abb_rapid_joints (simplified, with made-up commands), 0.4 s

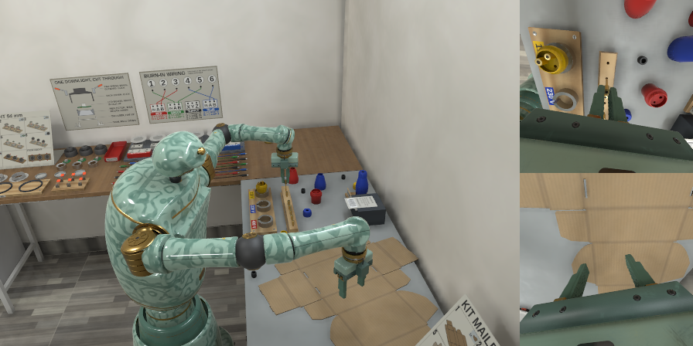R joints 113 5 -108 38 -105 105 -140, 682 -117 110, 0 0 -100, 68 73 0, 66. L joints 113 95 -93 113 131 -118 -26, 391 494 104, 0 0 -100, 99 11 0, 9. Torso joints 208. Base. Camera 658 -1069 1045, -20 84 -49, 98 20 -6
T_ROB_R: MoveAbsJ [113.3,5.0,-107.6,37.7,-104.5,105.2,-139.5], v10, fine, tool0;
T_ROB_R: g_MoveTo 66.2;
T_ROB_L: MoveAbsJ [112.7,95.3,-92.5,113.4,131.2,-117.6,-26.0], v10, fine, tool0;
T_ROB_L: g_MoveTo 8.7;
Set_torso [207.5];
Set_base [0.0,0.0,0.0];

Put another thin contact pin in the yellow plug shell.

T_ROB_R: MoveAbsJ [113.3,5.0,-107.6,37.8,-104.5,105.2,-139.5], v10, fine, tool0;
T_ROB_L: MoveAbsJ [111.6,102.1,-78.9,119.6,148.7,-135.6,7.1], v200, fine, tool0;
T_ROB_L: g_MoveTo 0.0;
Set_base [0.0,-0.2,0.0];
